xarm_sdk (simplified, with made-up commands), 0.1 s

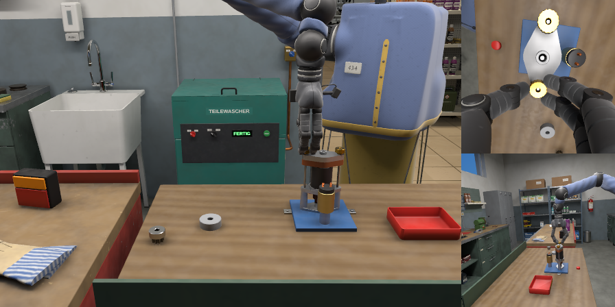R 690 6 206, 0 1 -100, 81 59 1, 18, tips 0 -24 177, 15 17 179, -15 15 178. Base. Camera 1693 437 578, -78 -53 -34, -56 83 -2
arm.set_servo_cartesian([690.2, 6.4, 206.0, 179.6, -0.1, 126.2])
arm.set_gripper_position(98)
arm.move_thumb(0.0, -24.1, 176.8)
arm.move_index(15.2, 16.9, 178.5)
arm.move_middle(-15.2, 15.3, 178.2)
base.move(0.0, 0.0, 0.0)

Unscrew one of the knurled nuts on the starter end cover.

arm.set_servo_cartesian([690.3, 6.3, 205.7, 179.9, 0.2, 145.7])
arm.set_gripper_position(0)
arm.move_thumb(0.0, -10.0, 171.8)
arm.move_index(15.2, 3.9, 174.5)
arm.move_middle(-15.2, 6.3, 174.2)
base.move(-0.1, 0.1, 0.0)
